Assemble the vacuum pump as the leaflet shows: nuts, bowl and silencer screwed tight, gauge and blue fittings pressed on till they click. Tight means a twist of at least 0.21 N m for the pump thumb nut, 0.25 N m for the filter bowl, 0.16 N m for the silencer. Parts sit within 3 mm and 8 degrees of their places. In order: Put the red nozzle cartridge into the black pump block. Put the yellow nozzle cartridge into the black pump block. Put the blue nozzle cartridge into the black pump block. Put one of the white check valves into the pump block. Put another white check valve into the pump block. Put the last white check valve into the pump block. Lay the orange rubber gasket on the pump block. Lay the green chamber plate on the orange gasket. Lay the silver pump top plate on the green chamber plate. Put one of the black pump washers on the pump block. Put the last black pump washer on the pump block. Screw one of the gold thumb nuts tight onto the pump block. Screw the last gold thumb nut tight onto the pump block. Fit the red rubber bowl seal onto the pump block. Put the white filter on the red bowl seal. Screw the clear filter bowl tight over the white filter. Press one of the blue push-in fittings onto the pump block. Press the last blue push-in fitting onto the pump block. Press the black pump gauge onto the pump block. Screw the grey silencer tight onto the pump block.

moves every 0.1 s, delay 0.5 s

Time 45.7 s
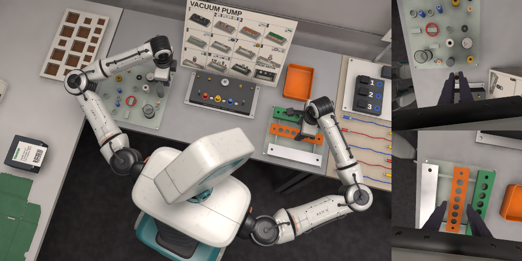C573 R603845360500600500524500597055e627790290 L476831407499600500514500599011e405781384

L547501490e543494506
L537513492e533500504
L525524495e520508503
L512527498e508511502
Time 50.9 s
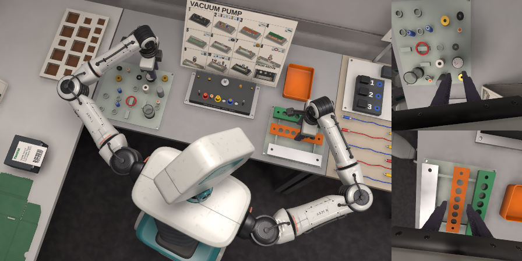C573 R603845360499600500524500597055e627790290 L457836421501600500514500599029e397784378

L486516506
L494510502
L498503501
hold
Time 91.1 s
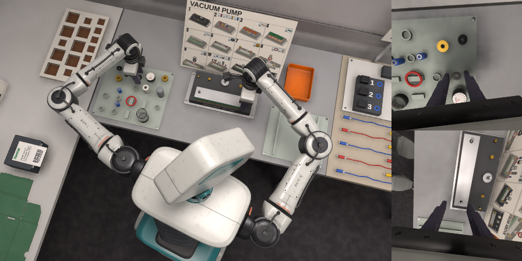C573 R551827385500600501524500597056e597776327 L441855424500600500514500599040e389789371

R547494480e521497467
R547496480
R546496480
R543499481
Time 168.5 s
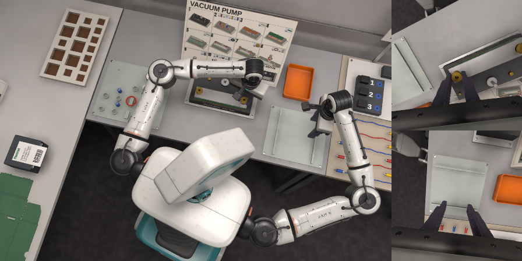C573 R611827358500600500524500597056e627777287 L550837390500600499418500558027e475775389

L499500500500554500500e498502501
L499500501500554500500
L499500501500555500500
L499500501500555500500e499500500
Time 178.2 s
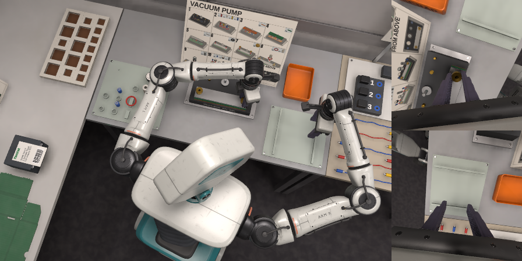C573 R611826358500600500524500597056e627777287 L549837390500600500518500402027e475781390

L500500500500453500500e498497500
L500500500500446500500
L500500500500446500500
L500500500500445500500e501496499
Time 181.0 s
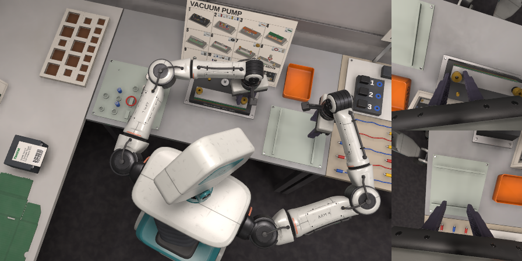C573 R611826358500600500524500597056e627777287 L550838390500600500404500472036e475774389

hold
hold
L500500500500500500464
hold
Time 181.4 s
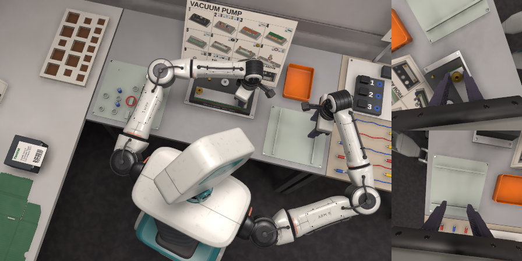C573 R611826358500600500524500597056e627777287 L550838390500600500455500411036e474773388

hold
hold
hold
hold
L500500500500523500500
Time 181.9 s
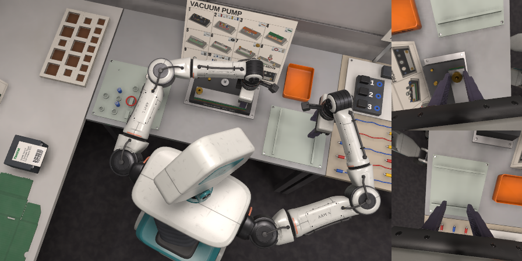C573 R611826358500600500524500597056e627777287 L550838390500600500473500404036e474771388

L500500500500546500500
L500500500500553500500
L500500500500553500500e500504501
L500500501500553500500
L500500501500553500500
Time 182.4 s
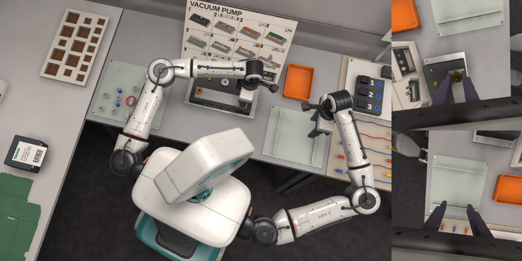C573 R611826358500600500524500597056e627777287 L550838390500600500473500404026e475771388

L500500501500553500500e499504501
L500500501500554500500
L500500501500554500500
L500500501500553500500e501502500
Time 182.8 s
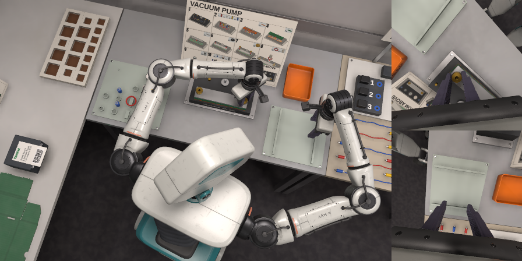C573 R611826358500600500524500597056e627777287 L550838390500600500415500448026e474774389

L500500501500553500500
L500500501500553500500
L501500500500554500500e501502500
L501500500500554500500
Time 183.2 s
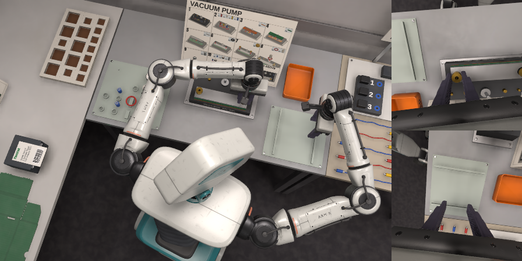C573 R611826358500600500524500597056e627777287 L549838390500600500404500526026e475776389

L501500500500553500500
L501500500500553500500e500502500
L501500500500554500500
L501500500500554500500
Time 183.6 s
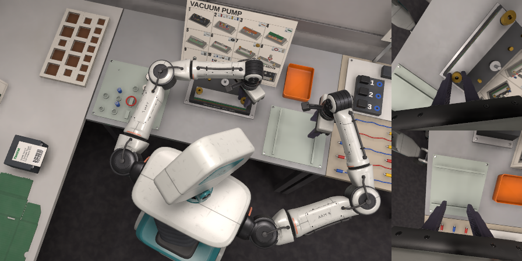C573 R611826358500600500524500597056e627777287 L549838390500600500453500588026e475777389

L501500500500554500500e500501500
L500500500500554500500
L500500500500553500500
L500500500500553500500
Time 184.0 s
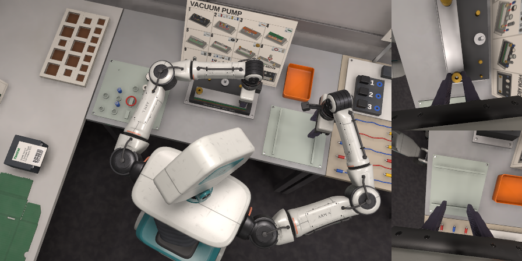C573 R611826358500600500524500597056e627777287 L549838390500600500532500595026e475778389

L500500500500554500500e500500500
L500500500500554500500
L500500500500553500500
L500500500500553500500
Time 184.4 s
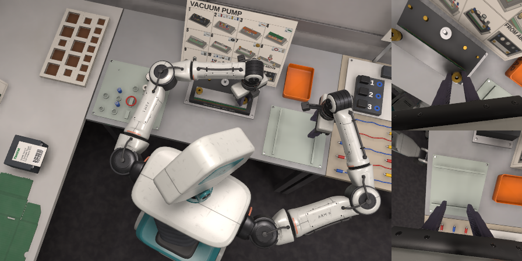C573 R611826358500600500524500597056e627777287 L549838390500600500591500541026e475779390

L500500500500554500500e501499500
L500500500500551500500
L500500500500533500500
hold
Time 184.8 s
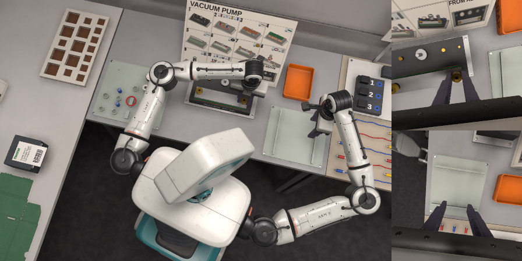C573 R611827358500600500524500597056e627777287 L550838390500600501593500462026e475780390

hold
L499500500500503501500
hold
L499500500500502500500
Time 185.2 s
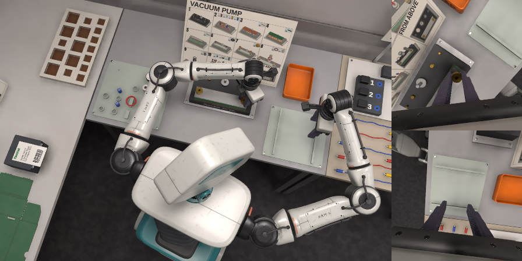C573 R611826358500600500524500597056e627777287 L550838390500600501540500409026e475781390

hold
hold
L499500500500502500510
hold
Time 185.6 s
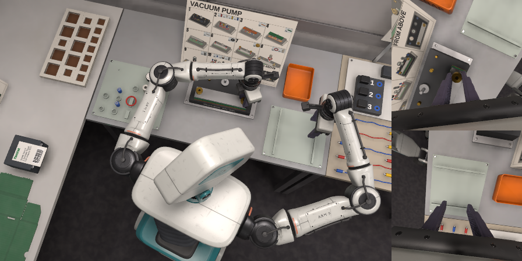C573 R611826358500600500524500597056e627777287 L550838390500600500531500405026e475781390

hold
hold
hold
hold
L497486500500498500526
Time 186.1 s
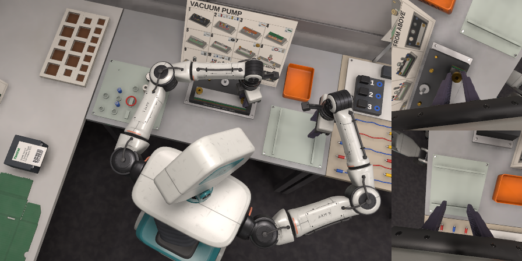C573 R611827358500600500524500597056e627777287 L550838390500600500530500405026e475781390

L491474500500495500500
L475476501500492500500
L458485503500489500500e461493511
L449494504499488500500e452496511
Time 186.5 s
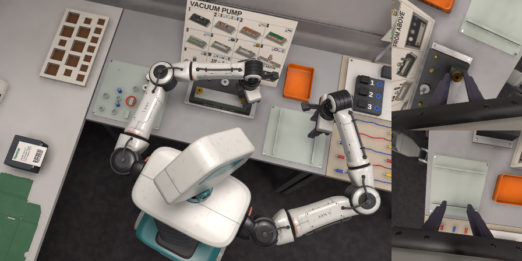C573 R611826358500600500524500597056e627777287 L549838390500600500529500404036e475781390

L446500503499487501500
L446504502499487501500
L446505502500487501500
L445505503500487501500
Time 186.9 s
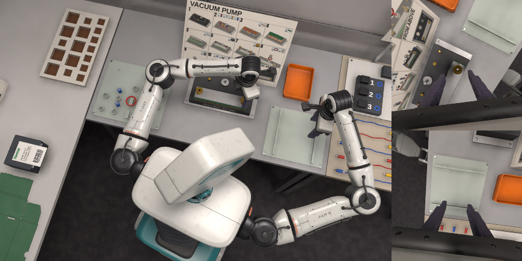C573 R611827358500600500524500597056e627777287 L544830390500600501535500406062e470778391

L445504503499487501500
L446504503499487501500e447504489
L446505503499487501500e447502484
L446505502499487501500
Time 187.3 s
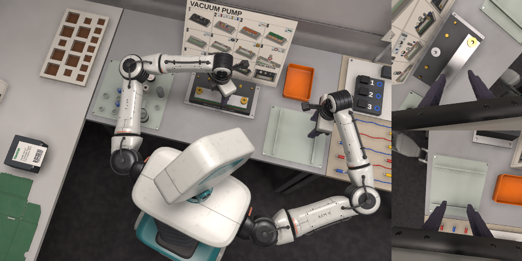C573 R611826358500600500524500597056e627778287 L521829392501600500553500415062e448778395

L446504502499488501500
L447504503500487501500
L447505503500487501500
L446504503500487501500
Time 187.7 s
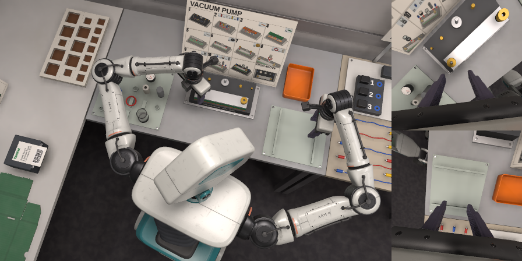C573 R611826358500600500524500597056e627777287 L497831393501600501568500427062e424781392

L446504503500487501500
L447505503500488500500
L449508503499488500500
L455515503499488501500
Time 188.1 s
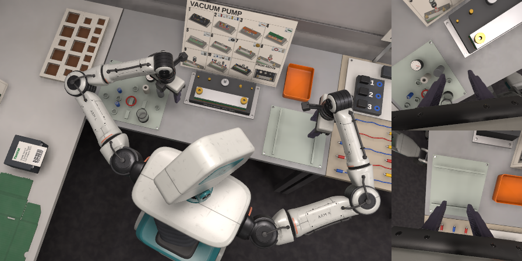C573 R611826358500600500524500597056e627778287 L474833394501600500581500442062e402784382

L464521503500489501500
L479524501500494501500
L493523500
L499514500
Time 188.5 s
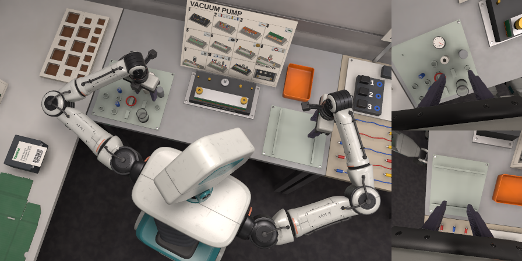C573 R611826358500600500524500597056e627778287 L450835396501600501591500459062e384788365

hold
hold
hold
L501500500
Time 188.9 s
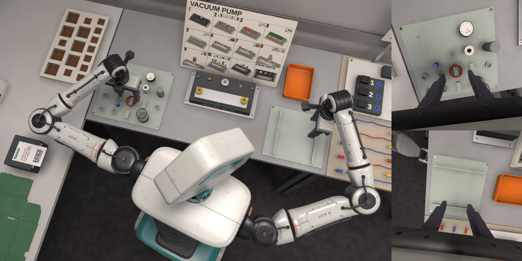C573 R611826358500600500524500597056e627778287 L435843397501600500596499473062e376789352

L501505500
L500513500
L499517500
L500515500
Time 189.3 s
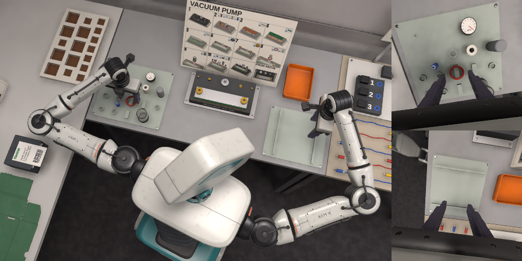C573 R611826358500600500524500597056e627777287 L434847396500600500596500472062e376789351

L500509500
L500504500
hold
hold
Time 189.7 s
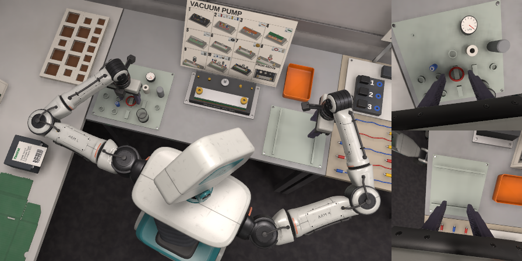C573 R611826358500600500524500597056e627777287 L434850397500600500596500472062e375789351

L500500500500500500463
hold
hold
hold
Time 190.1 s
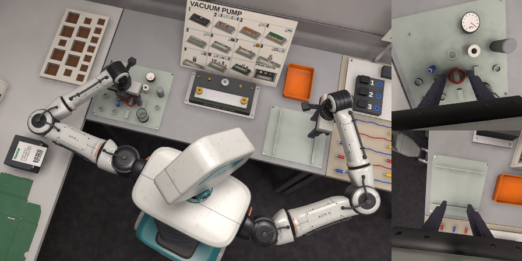C573 R611826358500600500524500597056e627777287 L434854397500600500596500472062e375789350

hold
hold
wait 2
L501487500
L503472501
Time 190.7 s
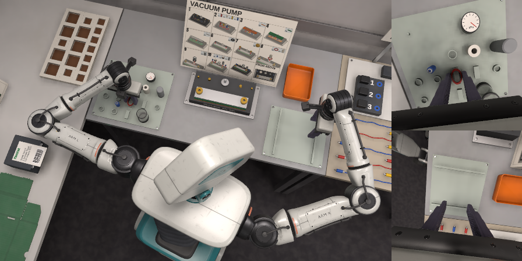C573 R611826358500600500524500597056e627777287 L434854397500600500596500472025e375789350

L512464502
L523463504
L534470506
L543479508e528492540
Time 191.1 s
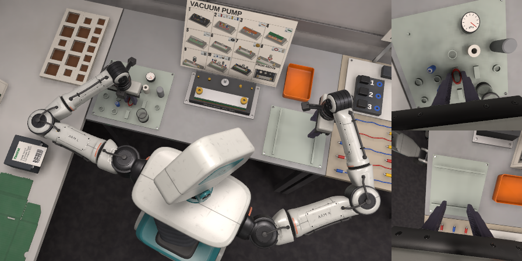C573 R611826358500600500524500597056e627777287 L434853396500600500596500472026e375789350

L548487509e534489541
L550493509
L550495509
L550495509
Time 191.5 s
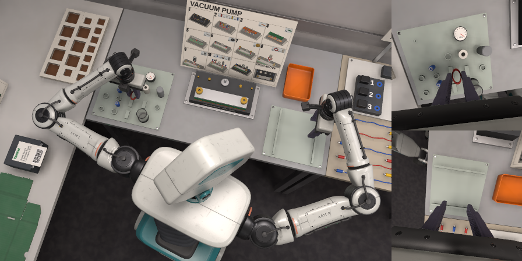C573 R611826358500600500524500597056e627777287 L442838398500600500596500472026e379789357

L550495509
L550495509
L550495509
L550496508
